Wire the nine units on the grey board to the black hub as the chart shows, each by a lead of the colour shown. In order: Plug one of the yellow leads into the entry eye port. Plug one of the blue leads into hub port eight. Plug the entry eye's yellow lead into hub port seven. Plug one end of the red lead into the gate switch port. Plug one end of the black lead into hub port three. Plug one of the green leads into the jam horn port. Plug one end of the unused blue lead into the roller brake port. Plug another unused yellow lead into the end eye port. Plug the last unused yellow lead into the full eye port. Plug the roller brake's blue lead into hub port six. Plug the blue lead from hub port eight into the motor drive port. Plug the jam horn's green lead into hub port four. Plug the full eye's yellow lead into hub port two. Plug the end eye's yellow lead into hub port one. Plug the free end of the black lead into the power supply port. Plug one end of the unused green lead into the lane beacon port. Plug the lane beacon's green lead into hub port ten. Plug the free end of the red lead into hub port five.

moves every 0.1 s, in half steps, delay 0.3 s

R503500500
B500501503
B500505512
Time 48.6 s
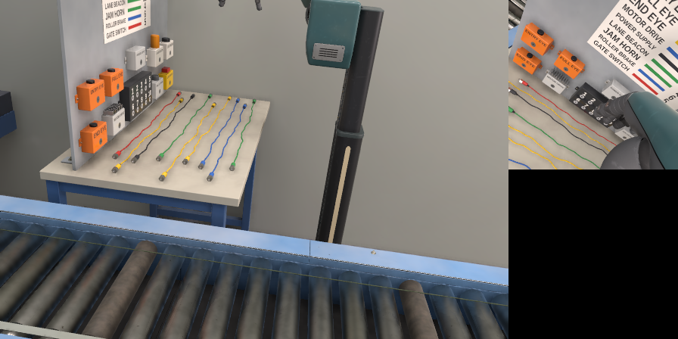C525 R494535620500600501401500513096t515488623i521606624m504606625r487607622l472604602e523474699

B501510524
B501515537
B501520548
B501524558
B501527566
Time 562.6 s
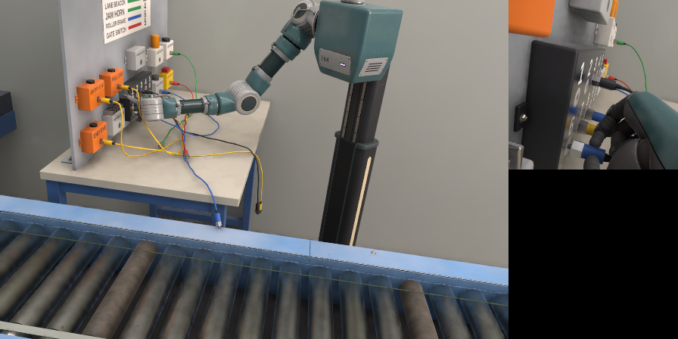C525 R409641645456575549516453587002t516533607i518557610m507545563r490543556l478542551e503613633

R490494503
R488494503t505527480
R489496502
R488496499
R490496500
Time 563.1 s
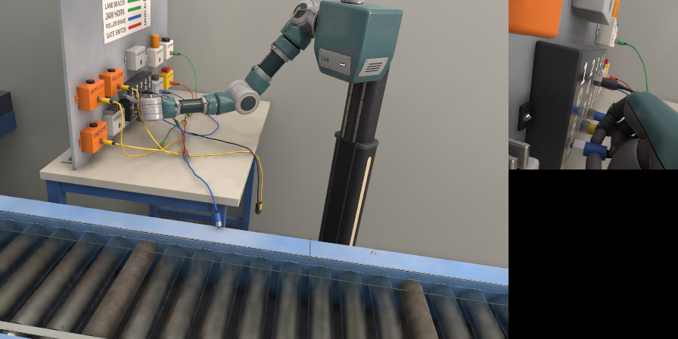C525 R408641645456575549516453587001t515536606i518559610m507545563r490543556l478542551e502612632

R492494501
R492494501
hold
hold
R496496502t504515492i505479487
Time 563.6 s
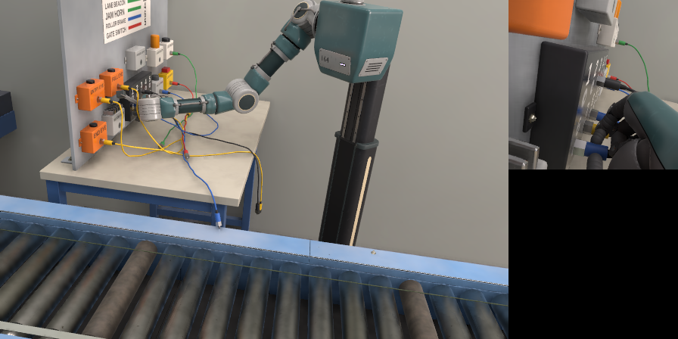C525 R407641645456575549516453587001t514536606i518559610m507545563r490543556l478542551e501612632

R500496503t500501500i500499500
R500498503t500499500i500501500
Rt500499499i500503500
R503498500t501498499
R508494499t500497500i499503500
R515488494t501495501i499505499m500499504r500499504l500498503
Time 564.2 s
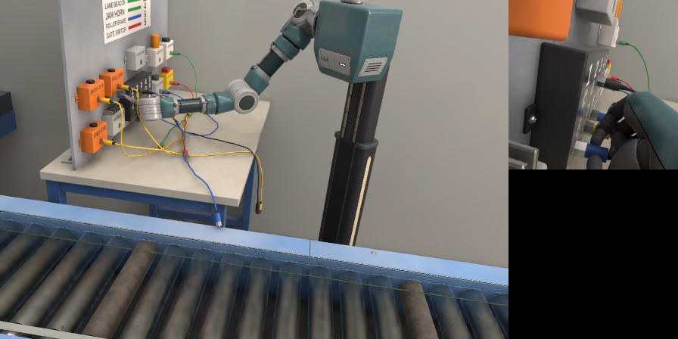C525 R407641646456575549516453587004t514534606i518560610m507545563r490543556l478542551e502612632

R518482489t502497501i500503499m500499506l500499503
R521474483i500501498m500500506r500498507l501498506
R520470480t502500500m500500506l500499504
R514478485m500500505r499500503l500500503
Rm500499504r500500502l500500502
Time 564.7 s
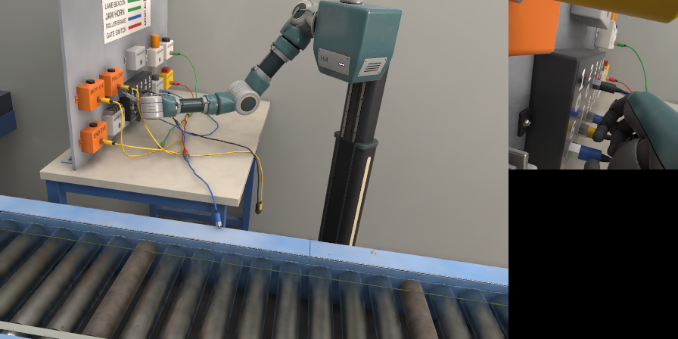C525 R410638644456575549516453587010t516530606i518565609m507544568r490542560l478540554e504614632

Rm500500502r500500502
hold
Rl501500501
Rm500500501r500499501
hold
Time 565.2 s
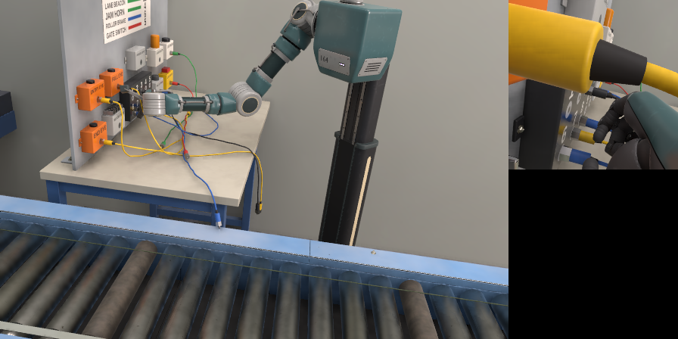C525 R411635642456575549516453587010t517530606i518565608m507544574r490541565l478540558e504614632

Rl500499501
hold
hold
hold
R514486491498498499500t500501500i500499500
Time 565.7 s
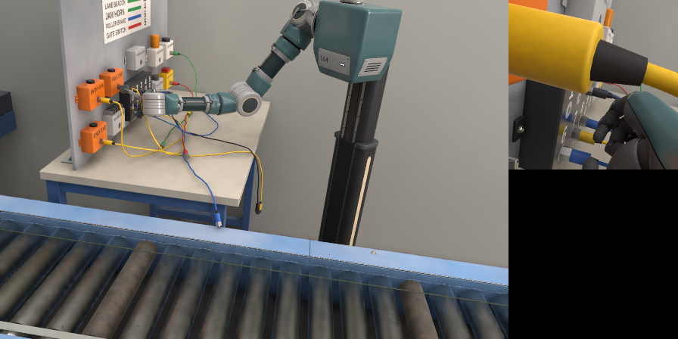C525 R411635642456575549516453587010t517530606i518565608m507544574r490540566l479539560e504614632

R525472481498492499500
R537464475498480496500
R542464474495470494500
R547468475494466491500
R548470476494464491500e555530527
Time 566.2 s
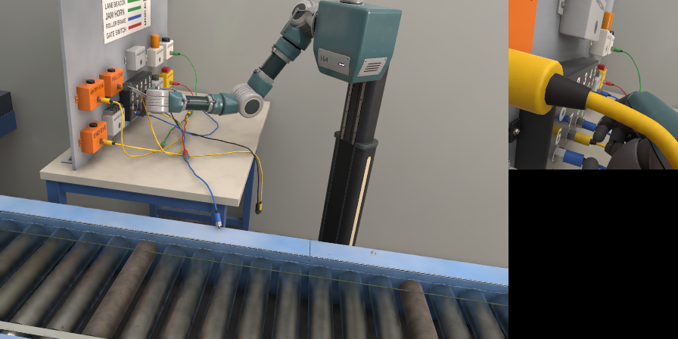C525 R415631639454576545510453588008t517530606i518564608m507544574r490540566l479539560e509617634

R550472478494464491500e556526525
R551472476493464492500
R549474475495464494500
R549476475495464494500
R546480470494464491500
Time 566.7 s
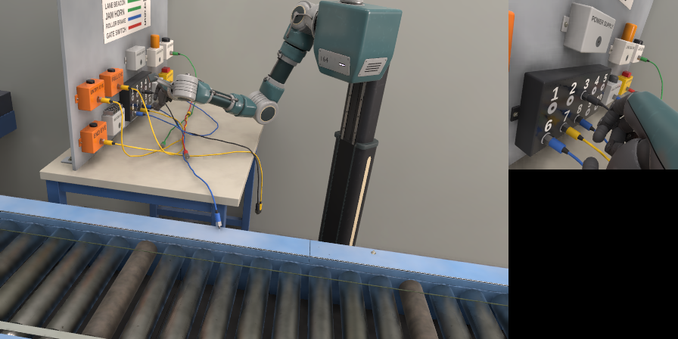C525 R427624632448582525477459588008t517531606i518564608m507544574r490540566l479539560e523624642

R545482464494462491500
R542486459493462492500e522504527
R540488455493464492500e516502525
R536490452494464491500
R533492450494464491500
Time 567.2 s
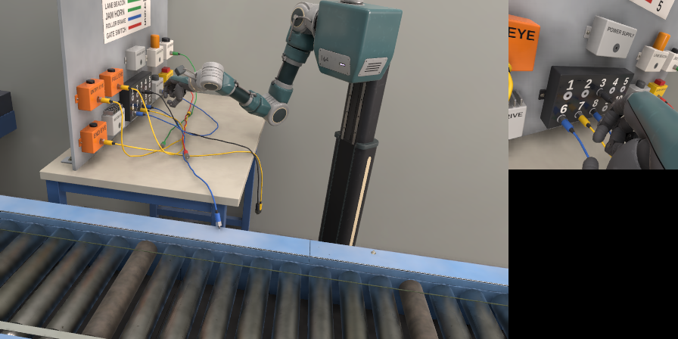C525 R438619622450586504447465577008t517531606i518564608m507544574r490540566l479539560e532627650

R532496449492464491500
R528498446492464491500
R527498445493464492500
R525500444493462492500e495496514
R524502443492462491500e490496513
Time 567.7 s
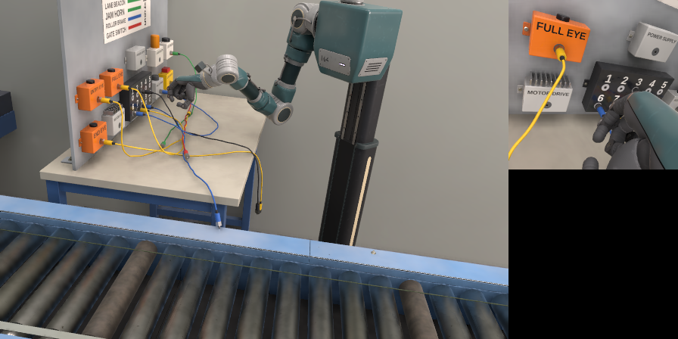C525 R447618608459590484422475557008t517531606i518564608m507544574r490540566l479539560e535627653

R522502441494464491500e490496507
R522504439493464492500e489496502
R522508439493464492500
R520512440492462491500
R520514440492462491500
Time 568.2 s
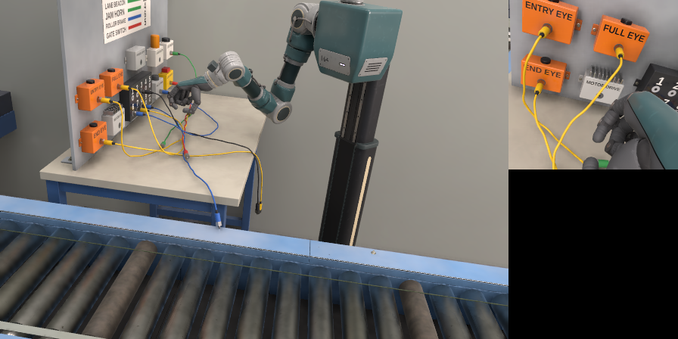C525 R453618592474591468406483530008t517531606i518564608m507544574r490540566l479539560e533626654

R522518441492464491500
R525522441493464492500
R525526441493464492500
R524532445492464491500
R524536448490462493500
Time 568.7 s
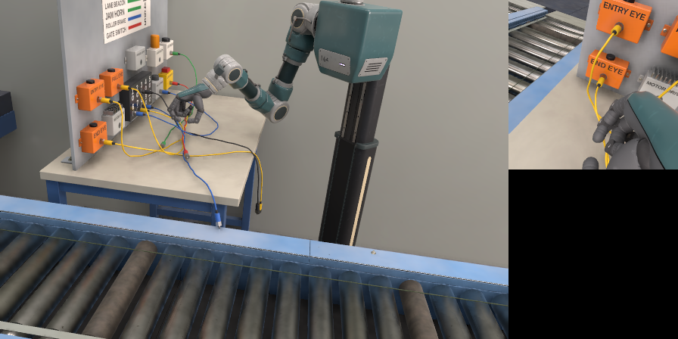C525 R459623577493590457400492498008t517531606i518564608m507544574r490540566l479539560e531626655

R526540449490462493500
R525546454493464492500
R524550455493464492500
R524554458493464492500
R524554463492466494500
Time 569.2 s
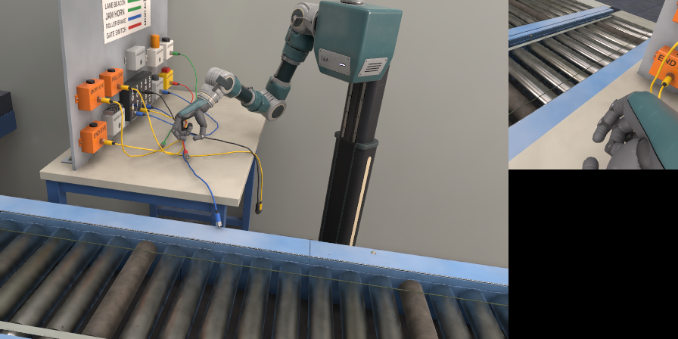C525 R465633563515587452406498466008t517531606i518564608m507544574r490540566l479539560e527625656

R523550470494476495500
R520542477
R514526488
R508510496
hold
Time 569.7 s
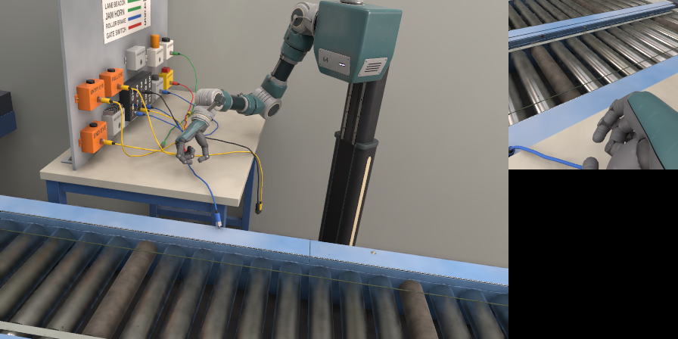C525 R471646554531583454417500445008t517531606i518564608m507544574r490540566l479539560e525624656

hold
R516526472
R528550451
R526548459
R511530486
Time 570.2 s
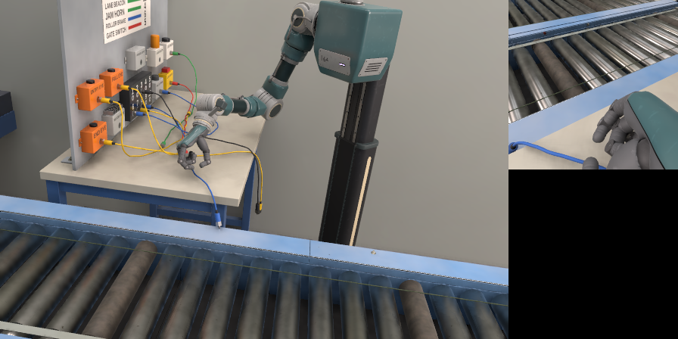C525 R472649552531583454416500445008t517531606i518564608m507544574r490540566l479539560e526625654

R503518500
R502512501
R503506500
hold
hold
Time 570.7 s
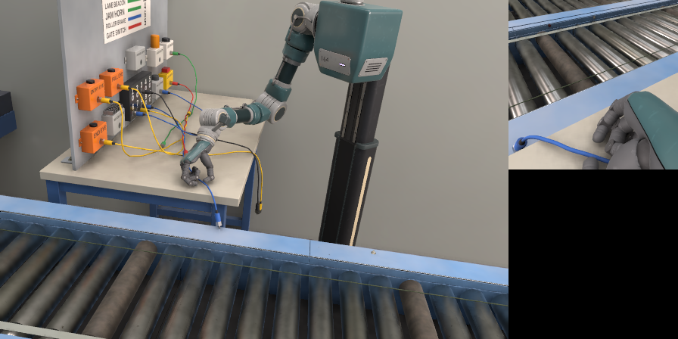C525 R475658547531583454417500445008t517531606i518564608m507544574r490540566l479539560e529626650

R501502498t500504500i500495500
R500500500
R500500500i500495500
Rt501502500i501495500
Rt500502500i500495500
Rt500502500i501495500
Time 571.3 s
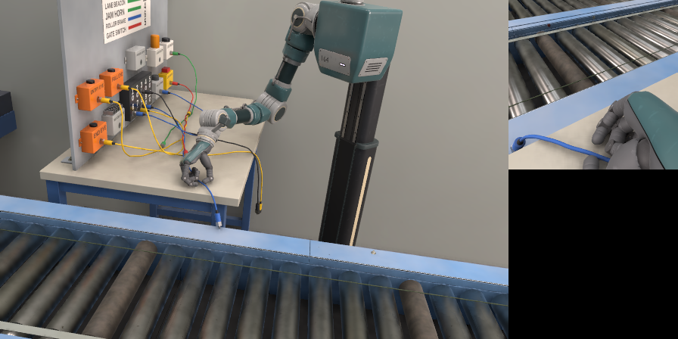C525 R475658547530583454417500445003t517534606i518560608m507544574r490540566l479539560e529626650

Rt500503500i501495500
Rt500503500i501495499
Rt500503500i501495499
Rt500504500i501495498
Rt500502500
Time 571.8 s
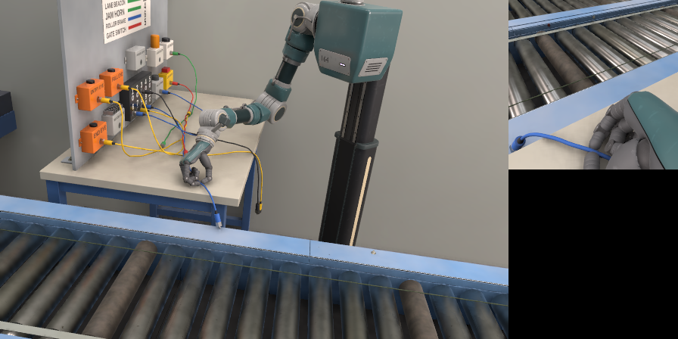C525 R475658547530583454417500445000t518536607i519553609m507544574r490540566l479539560e529626650

Rt500503498m500500499l500500499
Rt500505497i500494496m500500497r500500497l501500498
Rl501500497
Rt500506497i501494496m500500497r500500497
Rm500500497r500500497l501500497
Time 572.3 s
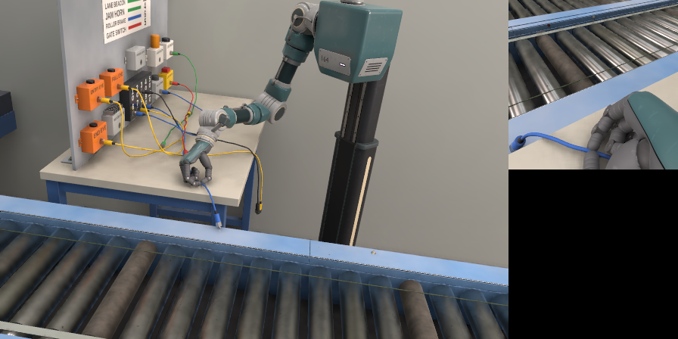C525 R475658547530583454416500445000t518537607i519552609m507544573r490540565l479539559e528626650

Rm500500497r500500497
Rm500500497r500500497l500500498
Rm500500497r500500497l500500498
Rm500500497l500500498
Rm500500497r500501498l500501498
R503496500m500500497r500501498
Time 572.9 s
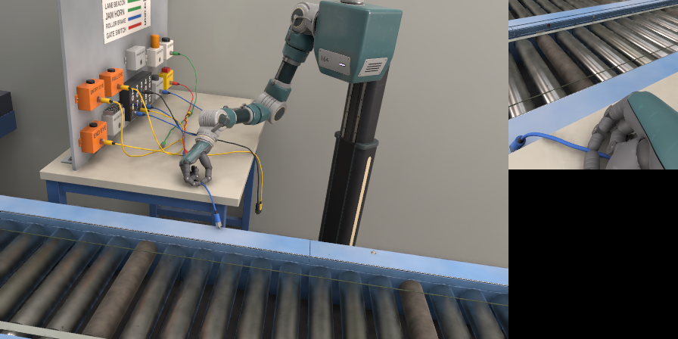C525 R475658547531583454417500445000t518537607i520552608m507544567r490539559l479539554e529626650

R503490500l500501499
R501482498t500505498i500495497m500501498r499501499l500501499
R501480498t500503498i500496498m500501500r499502500l500501500
R503480500i501497498m500500502r500502501l500501501
R503480500m500499503r500501502l500500502
R503480500m500499503r500500502
